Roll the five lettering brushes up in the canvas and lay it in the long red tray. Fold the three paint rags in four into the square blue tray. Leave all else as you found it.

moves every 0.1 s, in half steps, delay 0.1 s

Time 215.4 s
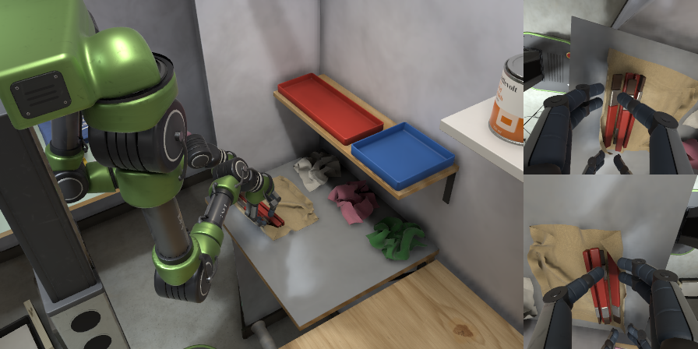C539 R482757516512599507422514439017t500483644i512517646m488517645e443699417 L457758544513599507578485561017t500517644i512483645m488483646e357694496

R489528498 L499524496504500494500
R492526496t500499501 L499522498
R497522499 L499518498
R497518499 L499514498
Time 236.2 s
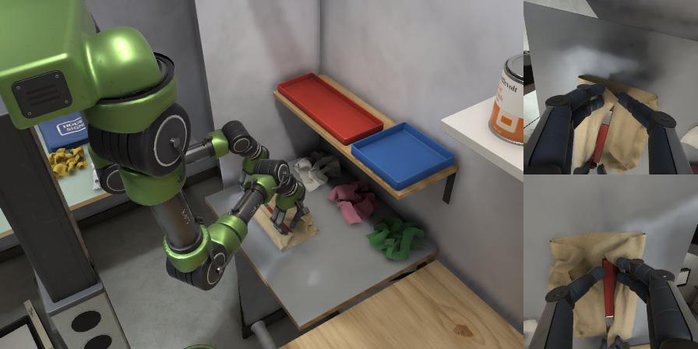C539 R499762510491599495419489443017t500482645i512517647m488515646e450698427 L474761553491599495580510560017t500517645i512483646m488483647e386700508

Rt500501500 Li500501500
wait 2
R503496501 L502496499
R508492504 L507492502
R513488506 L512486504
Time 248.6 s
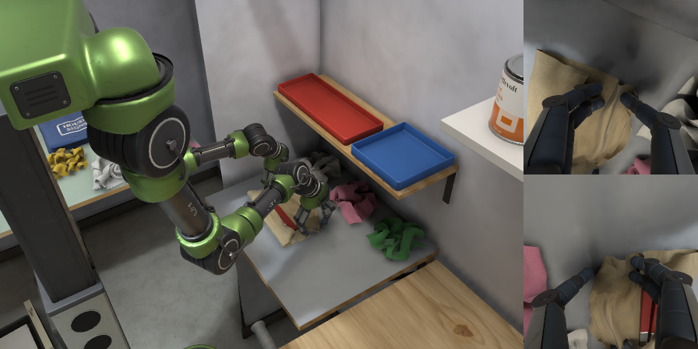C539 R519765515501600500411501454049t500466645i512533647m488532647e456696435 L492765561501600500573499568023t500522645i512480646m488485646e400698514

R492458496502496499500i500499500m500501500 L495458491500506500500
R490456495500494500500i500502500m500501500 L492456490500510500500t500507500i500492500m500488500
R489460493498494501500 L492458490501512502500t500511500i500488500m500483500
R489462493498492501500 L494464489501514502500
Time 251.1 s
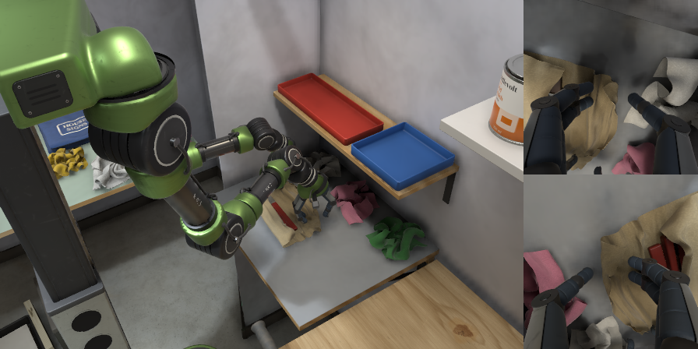C539 R519763522504600502401505488049t500466645i512532647m488532647e459693443 L500763565506600503580493560048t500533645i512468646m488468647e404697517

R500512500500500500500 L503510501
hold
hold
hold
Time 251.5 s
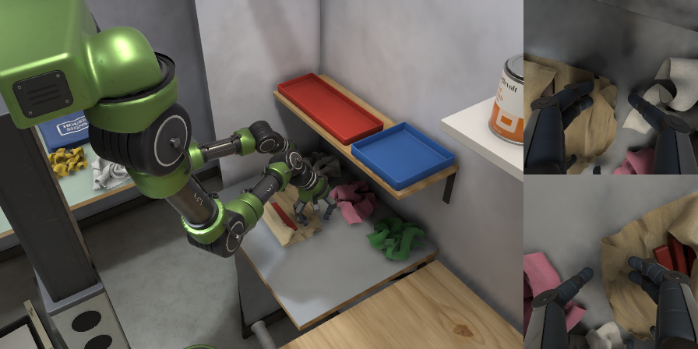C539 R519765522504600502401505488049t500466645i512532647m488532647e459693444 L500765566506600504580493560048t500533645i512468646m488468647e405697517

R503498497t500504500i500495499m500496500 L502498499t500496500i500504500m500504500
R506498498t500512500i500487499m500488500 L504500501t500489500i500512500m500512500
R510498499t500512500m500488500 L506500504t500489500m500512500
R508498499i500493500m500492500 L506500504i500507500m500507500
R508498499t500506498i500496499m500495498 L506498504t500495499i500504499m500504499
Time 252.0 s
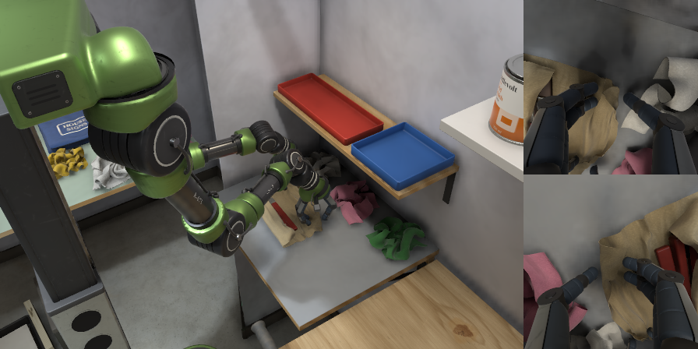C539 R520765522504600502401505488028t500477645i512521646m488522647e460693444 L501765566506600504580493560029t500523645i512477647m488478647e406697517

R508498499t500503500i500498500m500497500 L506498504t500498500i500503500m500503500
R511498500t500505499i500497499m500496499 L506498504t500497499i500503499m500503499
R511498500t500511496i500491497m500491497 L506498504t500489496i500509497m500509497
R511500500t500519492i500485495m500485495 L508500504t500499500i500501500m500501500
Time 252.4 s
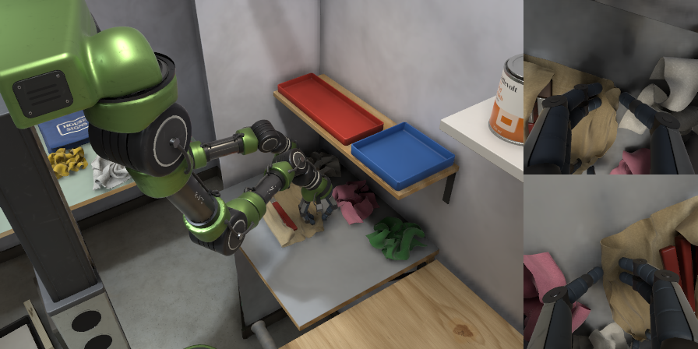C539 R522765522504600502401505488018t500483644i512518646m488518646e460692445 L502765567506600504580493560021t500519644i512481646m488481646e407697518

R508500499i500487496m500487496 L508500504t500494499i500505499m500505499
R508498499t500507497i500493498m500493498 L508500504t500504503i500498502m500498502
R510498499t500499502i500499501m500498501 L506498504t500497500i500503500m500503500
R510498499t500497503i500501502m500501502 L506498504t500504501i500498501m500497501
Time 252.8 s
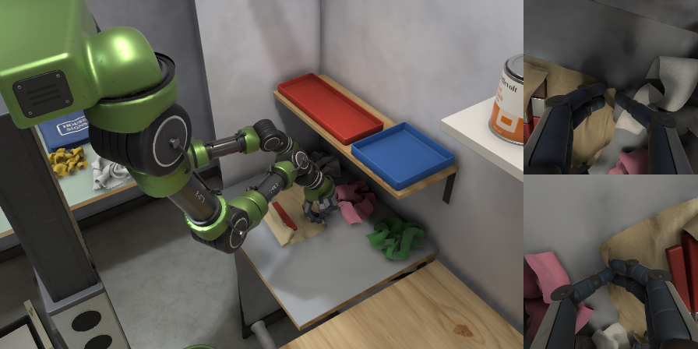C539 R524765522504600502401505488000t500496639i512508642m488507643e461692446 L504765568506600504580493560014t500516644i512484646m488484646e409696519

R510498499t500495504i500503502m500502502 L506498504t500503501
hold
Rt500497502i500502501m500502501
Rt500497501i500502501m500502501
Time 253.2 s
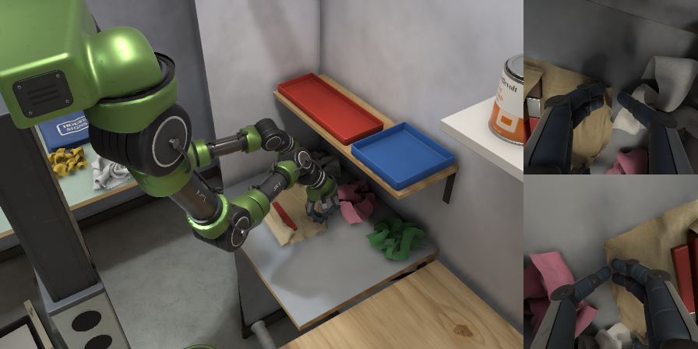C539 R525765523504600502401505488001t500491643i512510645m488509645e462691446 L505765569506600504580493560018t500518645i512483646m488483646e410696519

Rt500498501
Rt500498501m500502501
Ri500501501
R499500498t500498501
R502502499t500493501i500506501m500507501 L494498496
hold
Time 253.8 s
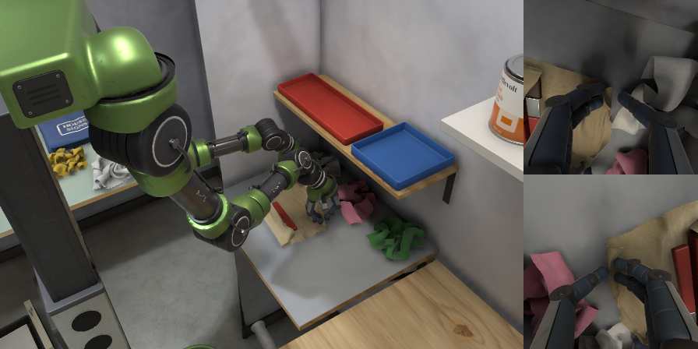C539 R526765523504600502401505488012t500485645i512514646m488514647e462691446 L504765569506600504580493560019t500518645i512483646m488482646e410696519

hold
hold
Rt500502500i500499500m500498500 Lt500498500i500501500m500501500
Rt500505500i500495500m500495500 Lt500495500i500504500m500504500
Rm500495500
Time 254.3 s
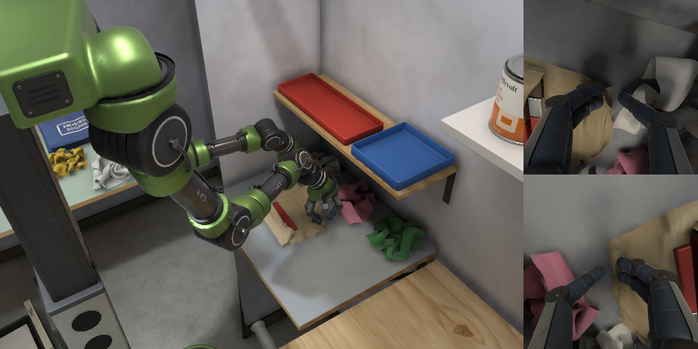C539 R526765523504600502401505488014t500484645i512516647m488515647e462691447 L504765568506600504580493560016t500517645i512484646m488483646e409696519

Rt500505500i500495500m500495500 Lt500495500i500504500m500504500
Rt500505500i500495500m500495500 Lt500495500i500504500m500504500
Rt500505500i500495500m500495500 Lt500495500i500504500m500504500
Rt500505500i500495500m500495500 Lt500495500i500504500m500504500
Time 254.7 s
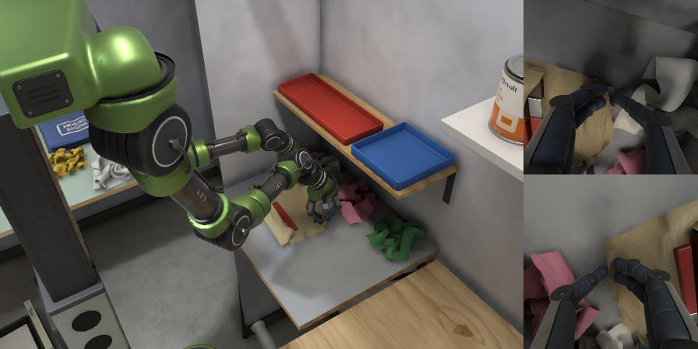C539 R526765523504600502401505488004t500489646i512510647m488510647e462691447 L504765568506600504580493560006t500511645i512488646m488488646e409696519

Rt500505500i500495500m500495500 Lt500495500i500504500m500504500
Rt500505500i500495500m500495500 Lt500495500i500504500m500504500
Rt500505500i500495500m500494500 Lt500495500i500504500m500504500
Rt500506499i500494499 Lt500495500i500504500m500505500
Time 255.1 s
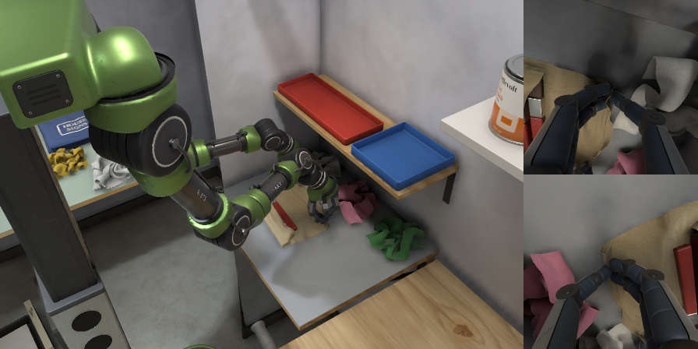C539 R526765523504600502401505488000t500493646i512506647m488506648e462691447 L504765568506600504580493560000t500506646i512492646m488492646e409696519

Rt500508496i500493497m500493497 Li500505500m500505500
Rt500517491i500487494m500486493 Li500506499m500506499
Rt500524486i500481490m500480489 Lt500496498i500505499m500505499
Rt500524486 Lt500487494i500509496m500509496
Rm500480490 Lt500480489i500515493m500515493
Lt500475485i500519490m500519490
Li500518490
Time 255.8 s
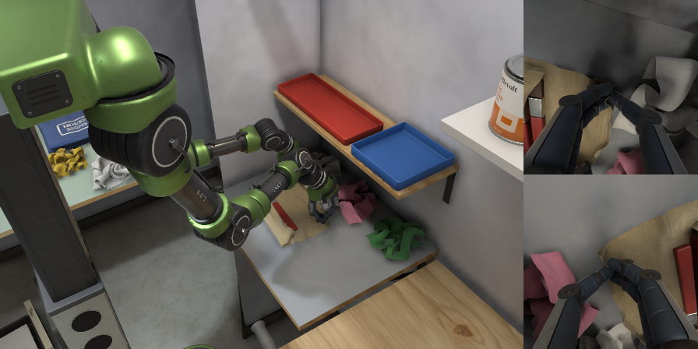C539 R526765523504600502401505488000t500495646i512504647m488505648e462691447 L504765568506600504580493560000t500504647i512495647m488494648e409696519

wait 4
R497492497500496500500 L497490497
R494486496500494500500 L494482496499500503500
R493478492498490501500 L489474493
R490472491498486501500 L487468492498500505500
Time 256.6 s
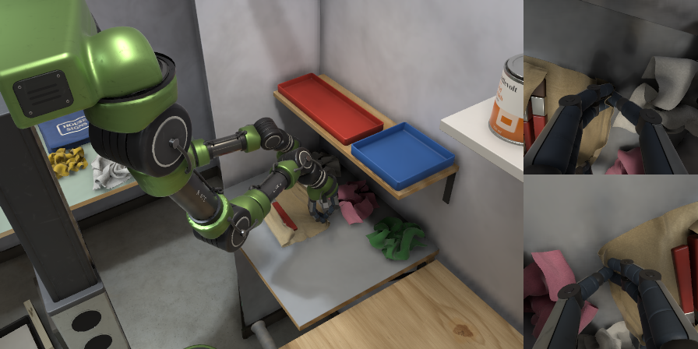C539 R525763522504600502401504485000t500495646i512504647m488504648e462692446 L503763568505600503580494560000t500504646i512495647m488494647e409696519

R488468489499484503500 L482464490498500505500
R485466488499482503500 L481462488498500505500
R483468487499482503500 L478464486497500503500
R482470485499482503500 L478466486497500503500
